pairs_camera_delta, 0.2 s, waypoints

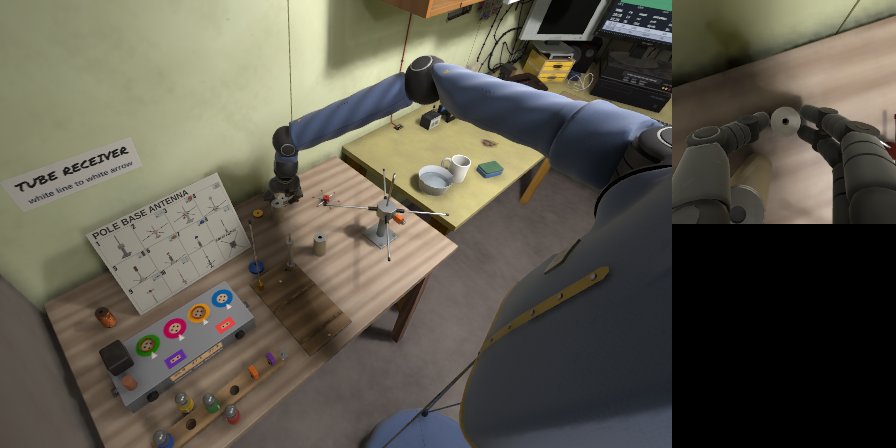R -207 -98 1400, -18 34 92, 94 -21 26, 38, tips 0 -31 177, 15 30 178, -15 30 178. Base. Camera 1837, 6 -67 -74

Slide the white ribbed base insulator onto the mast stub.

position x=+0 y=+0 z=+0 grip=-22 thumb thumb_x=+0 thumb_y=+9 thumb_z=+0 index index_x=+0 index_y=-9 index_z=+0 middle middle_x=+0 middle_y=-9 middle_z=+0 | base forward=+0 left=+0 turn_left=+0.0
